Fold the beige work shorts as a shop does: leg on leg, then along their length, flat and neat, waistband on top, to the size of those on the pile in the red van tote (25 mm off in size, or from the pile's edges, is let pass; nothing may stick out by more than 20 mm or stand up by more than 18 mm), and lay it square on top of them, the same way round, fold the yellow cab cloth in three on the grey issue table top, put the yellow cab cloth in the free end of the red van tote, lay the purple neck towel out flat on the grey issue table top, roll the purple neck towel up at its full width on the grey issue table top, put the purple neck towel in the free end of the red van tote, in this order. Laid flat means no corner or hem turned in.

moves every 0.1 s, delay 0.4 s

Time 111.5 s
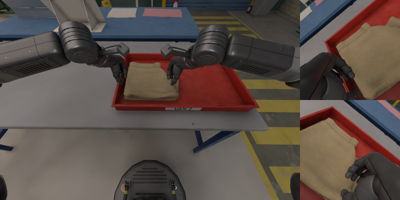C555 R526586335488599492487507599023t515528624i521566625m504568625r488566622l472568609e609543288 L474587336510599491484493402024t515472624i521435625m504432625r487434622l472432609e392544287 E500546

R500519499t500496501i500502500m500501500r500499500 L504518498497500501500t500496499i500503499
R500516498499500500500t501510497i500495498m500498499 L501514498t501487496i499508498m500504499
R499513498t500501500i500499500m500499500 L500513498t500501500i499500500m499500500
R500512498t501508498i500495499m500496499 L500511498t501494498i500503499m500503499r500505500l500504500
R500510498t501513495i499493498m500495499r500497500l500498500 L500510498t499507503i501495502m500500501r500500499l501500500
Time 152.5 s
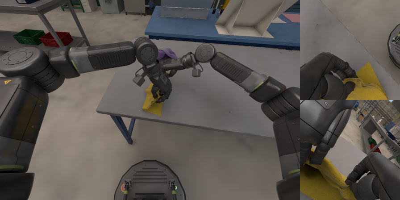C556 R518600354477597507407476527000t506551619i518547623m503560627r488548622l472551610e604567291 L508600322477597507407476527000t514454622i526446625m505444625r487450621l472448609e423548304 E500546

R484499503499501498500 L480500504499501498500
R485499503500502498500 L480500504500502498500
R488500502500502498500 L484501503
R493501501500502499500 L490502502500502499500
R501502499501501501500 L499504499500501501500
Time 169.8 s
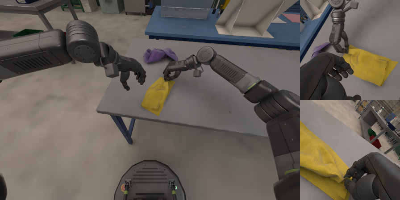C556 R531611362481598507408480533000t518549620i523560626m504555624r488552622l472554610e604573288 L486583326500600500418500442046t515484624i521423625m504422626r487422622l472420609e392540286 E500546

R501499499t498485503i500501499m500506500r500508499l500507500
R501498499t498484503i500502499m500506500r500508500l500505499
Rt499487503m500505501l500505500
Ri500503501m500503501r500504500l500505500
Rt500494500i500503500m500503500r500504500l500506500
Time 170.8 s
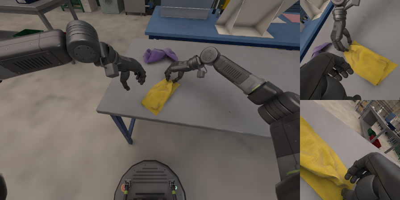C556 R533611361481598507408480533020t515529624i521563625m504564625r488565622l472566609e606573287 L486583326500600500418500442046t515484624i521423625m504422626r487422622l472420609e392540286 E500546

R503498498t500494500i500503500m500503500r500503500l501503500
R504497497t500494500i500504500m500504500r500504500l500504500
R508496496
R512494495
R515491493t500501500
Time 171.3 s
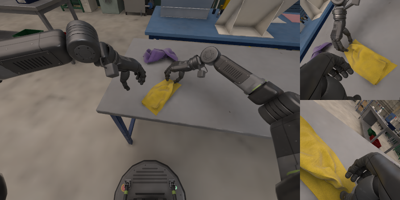C556 R534611361481598507408480533030t515523624i521567625m504568625r487569622l473570609e606573287 L486583326500600500418500442046t515484624i521423625m504422626r487422622l472420609e392540286 E500546

R514486492t500503500
R512483491500501500500t500504500e512490493
R509482490500503500500t500502500i500501500m500501500r500501500l500501500
R508484489499508500500
R506485489499513499500t500499500i500502500m500502500r500502500l500502500
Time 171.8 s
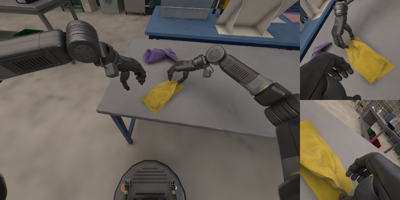C556 R539608359481598507408480533036t515520624i521571625m504571625r487571622l472573609e610572284 L486583326500600500418500442046t515484624i521423625m504422626r487422622l472420609e392540286 E500546

R506486489498516499500r500501500
R505487488498516499500t500498500i500502500m500502500r500501500l500502500
R505489487498516499500m500501500
R504489487499516498500m500501500r500502500
R504489487499516498500i500501500m500501500r500501500
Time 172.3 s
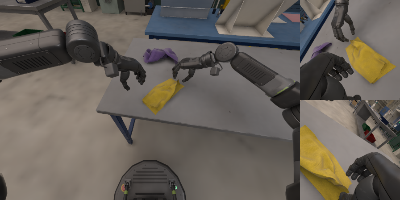C556 R543600354483598508414481547036t515521624i521572625m504573625r487573622l472575609e617566278 L486583326500600500418500442046t515484624i521423625m504422626r487422622l472420609e392539286 E500546

R503489486499517498500t500498500i500501500r500502500l500501500
R503490485498517499500m500501500r500501500
R502491485498517499500i500502500m500502500r500502500l500502500
R502492485498516499500r500501500e504491495
R501492484498516498500t500498500r500501500l500502500
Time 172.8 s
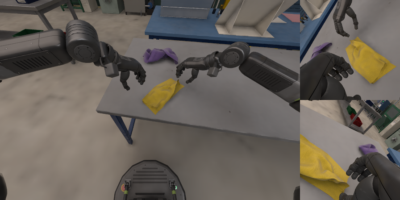C556 R545596349488599510429484569039t515520624i521574625m504574625r487575622l472576609e623561273 L486583326500600500418500442046t515484624i521423625m504422626r487422622l472420609e392540286 E500546

R500493483498516498500m500501500r500501500
R499494482498517498500i500501500m500501500r500502500l500502500
R499496482498517498500m500501500r500501500
R498496482498516499500t500499500i500501500m500501500r500501500
R498497485499513499500
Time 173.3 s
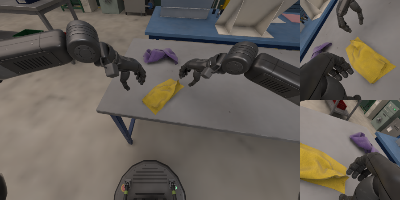C555 R547593342493599510450488586044t515517624i521576625m504576625r487577622l472579609e625558270 L486583326500600500418500442046t515484624i521423625m504422626r487422622l472420609e392540286 E500546

R498498488499510499500
R499499493
hold
hold
R498499502499498499500l501499500 L502501500500504501500t500499500m500501500l500501500
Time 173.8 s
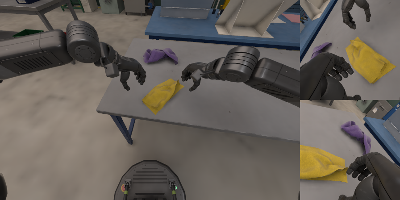C555 R546591334497600509472491595046t515516624i521577625m504578625r487578622l472580609e625557271 L486583326500600500418500442046t515484624i521423625m504422626r487422622l472420609e392540286 E500546

R497499505498495499500t500502500i500499500m500498500r500498500l501498500 L504504500500508501500t500497500i500503500m500503500r500503500l500503500
R495500509496491499500t500505500i500498500 L507508501500513502500t501495500i500502500m500502500
R495500511495489499500t500502500m500498500r500498500l500498500 L509510501500517503500t501488498i499506499m500503499r500504500l500504500
R494501513495487498500t500505500i500498500m500498500r500498500 L511511501499519504500t500498500i500503500m500503500
R494501513495487498500t501511498i500494499m500496499r500497500l500498500 L511511502499520504500t500493499i500504500m500504499r500504500l500504500
R494502513495487498500t500501500i499500500m500499500r500498500l500498500 L511512502499520503500t500502501i500500501m500501500
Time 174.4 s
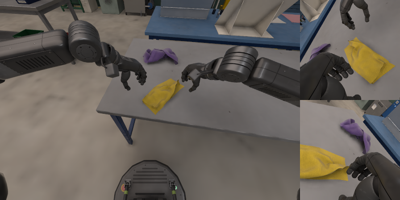C555 R546592335498600507469493595045t515517624i521577625m504577625r487577622l473579609e623557273 L487584326499600500415499448043t515482624i521424625m504424626r487424622l472422609e394541288 E500546

R494502513494487499500t500506499i500496500m500497500r500498500l500497500 L510512503499520503500t500499500i500501500m500501500r500504500l500504500e518507513
R494503513494487499500t499496501i500500501m500499501l500498500 L510512503499519503500t501488497i500507498m500504499
R494504512495487498500t500502500i500499500m500499500r500497500l500498500e487498514 L510511503500519503500t500497500i500505500m500504500r500504500l500504500
R494504512495487498500t501509498i500495499m500497499r500498500 L511512503500520503500m500504501
R494504512495487498500t500500501i500499500m500499500r500498500l500498500 L510512503500520503500t499503502i500501501m500503501r500503500l500503500
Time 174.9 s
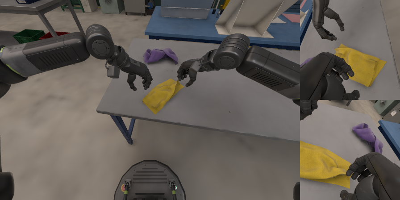C555 R543593341501600497450503587033t515525624i521573625m504573625r487574622l473576609e619557279 L492590328493600500403493477032t515475624i521428625m504428625r487429622l472427609e401545294 E500546

R493505512496487498500t500503500i500497500m500498500 L510513504500520503500t500501500i500501500m499500500
R493506512497488498500t499494502i500501501m500500501 L510513505500520502500t501489497i500507498m500503498
R493508513498488499500t500496500 L512513506500519501500t500498500i500502500m500501500
R493509513498488499500 L512512507500519501500t500491498i500505499m500504499
R492511513499488499500t500498500 L512513508500520500500t501487496i500507498m500505499e527508509
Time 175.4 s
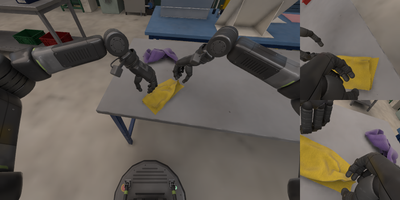C556 R540595347505599488432512573027t516528624i521569625m504570625r487571622l473573609e612557286 L497596329488599502401488510023t515471624i521434625m504433625r487434622l472432609e412549299 E500546

R493511512500488499500 L510513507500520500500t499505502i500498501m500500501
R494512508500490499500 L507513505500518500500t499511503
R497511504500491499500 L504512502501515500500t499512503m500498501
R499511501 L501512501501509500500
R500511499 L499512499
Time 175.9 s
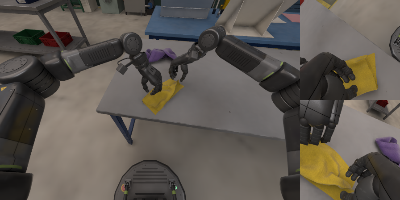C556 R537600354510599486419516557031t515524624i521570626m504570626r487570622l472572609e604559292 L503603333488599505410487541003t516458621i521442623m504438624r487435622l472433609e424554304 E500546

R501511498 L499511499
R502510497 L500510499
R502508497 L499509499
R502506497 L500506499
R501503498 L499503500
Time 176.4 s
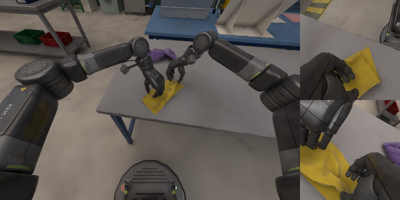C556 R537606355512598487414517549032t515523624i521570626m504570626r487570622l472572609e602562292 L504609334488599508418486556020t515471624i521436626m504436625r487435622l472433609e428557305 E500546

Li500499500
R500499499
hold
L499500499m500499500
R500499499 Li500498500
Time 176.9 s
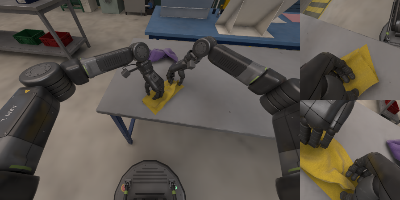C556 R538610355512598487414517549032t515523624i521570626m504570626r487570622l472572609e603564292 L504612335489599508418486556020t515471624i521436625m504436625r487435622l472433609e428559305 E500546

R501499498
R503500497
R505500495 Lm500499501
R507501495 Li500498501
R508500494
R509500494e507497496
R509500494
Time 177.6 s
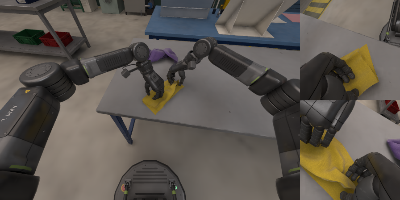C556 R539610354512598487414517549032t515523624i521570626m504570626r487570622l472572609e604564291 L504613335489599508418486556020t515471624i521436625m504436625r487435622l472433609e428559305 E500546

R509500494
R510500493 Li500497501
R510499493
R509499493
R509500494 Lm501499500
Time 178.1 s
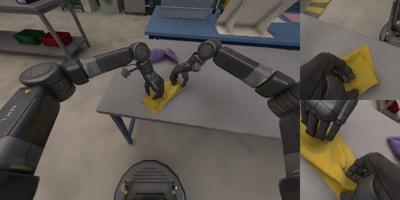C556 R543611352512598487414517549032t515523624i521570626m504570626r487570622l472572609e608563288 L504612335489599508418486556020t515471624i521436625m504436625r487435622l472433609e428559305 E500546

R507500495
R506501496
R503501498
R501502499
R500502499 Lm499500500
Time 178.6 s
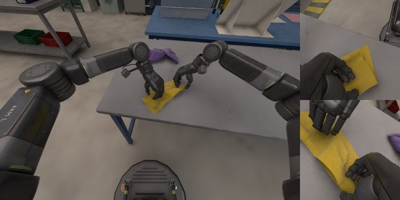C556 R548611349512598487414517549032t515523624i521570626m504570626r487570622l472572609e612564285 L504612335489599508418486556021t515471624i521436625m504435625r487435622l472433609e428559305 E500546

hold
R500501499m500500499 Li501497500
hold
hold
Li500497501
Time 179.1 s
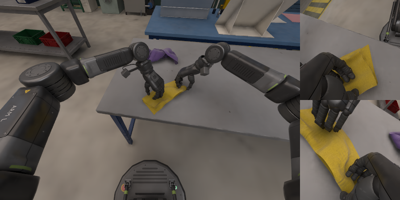C556 R549612349512598487414517549031t515523624i521570626m504570625r487570622l472572609e612564284 L504612335489599508418486556021t515471624i521436626m504435625r487435622l472433609e428559305 E500546

Rm500500501
Ri500501499
R500497499 L499497499
R500492499 L499492499
R499486499 L499486499
R499481499i500500501m500501500r500501500l500501500 L499482499t500501500i499500500r500499500l500499500e500489501
R499480499501501500500 L499481499500497499500i500502499e498488500
R500481498502503501500t500499500i500501501m500502500 L498482499500494499500t500503500i500500499m500498500r500498500l500497500
R500482497503506502500i500501500m500501500r500501500l500501500 L497482498500488498500r500498500
R502483495504508503500t500498500i500502500m500502500r500502500l500502500 L495483497499484497500t500503500i500498500m500497500r500497500l500498500
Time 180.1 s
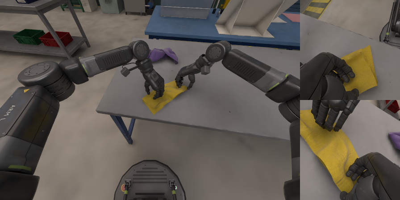C556 R549609348512598487414517549032t515523624i521570625m504570625r487570622l472572609e612563284 L504609334488599508418486556023t515471624i521432626m504435625r487435622l472433609e428557305 E500546

R503484493504509503500t500498500 L492483496499481497500i500498500m500497500l500498500
R505484491504509503500t500498500i500502500m500502500r500502500l500502500 L490484496499481497500t500503500i500497500m500497500r500497500l500497500
R506484489504509503500t500498500 L487484494500482497500i500497500m500497500r500497500
R508485487505509503500t500498500i500502500m500502500r500502500l500502500 L485485493500482496500t500503500l501497500
R508486485505509504500t500498500 L483485492500481496500t500503500i500497500m500497500r500497500l501497500e470491487
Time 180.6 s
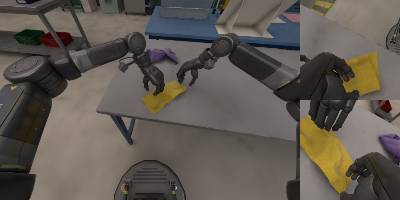C556 R550601348508599491418512556035t515522624i521572626m504572625r487573622l472574609e616560281 L503601334490599506410489542027t515474624i521432625m504432625r487431622l472430609e421553303 E500546

R509486484505509504500t500498500i500502500m500502500r500502500l500502500 L482486491499481497500e470490485
R510486482504510504500t500498500l500502500 L480487490499481497500t501504500i500497500m500497500r500497500l500497500e470490483
R512487481504510503500t500498500i500502500m500502500r500502500l500502500 L478487489499482497500
R513489479504509503500t500498500l500502500 L475488489499482497500t500504500i500496500m500497500r500497500l500496500
R513489479505508503500t500498500i500502500m500502500r500502500 L475489488499482497500i500497500l500498500
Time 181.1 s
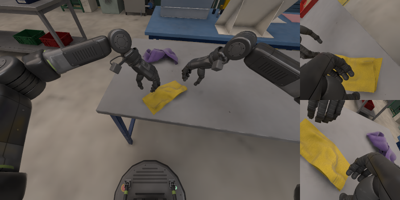C556 R553594342502600498427503569040t515519624i521575626m504575625r487575622l472577609e624558271 L497594331494600503401494511036t514478624i521428625m504428625r487427622l473425609e408549297 E500546

R511491482504507503500 L479491490500485497500t500503500i500497500m500497500r500497500l500498500
R508493486503506502500 L484494492500489498500
R504497492 L490497496500494499500t500501500l500499500
hold
L499499499
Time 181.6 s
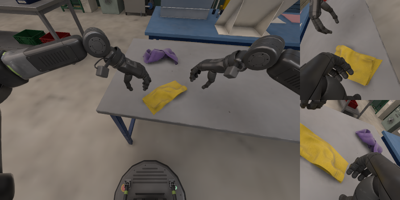C555 R559589334496600506439493579046t515517624i521577626m504578626r487578622l472580609e632557258 L487589327499600500402499481045t515483624i521423625m504424625r487423622l473421609e393546288 E500546

hold
hold
L508503499500497500500l500499500
L517509500500494500500t500501500i500498500m500499500r500498500l500498500
L529515501500491500500
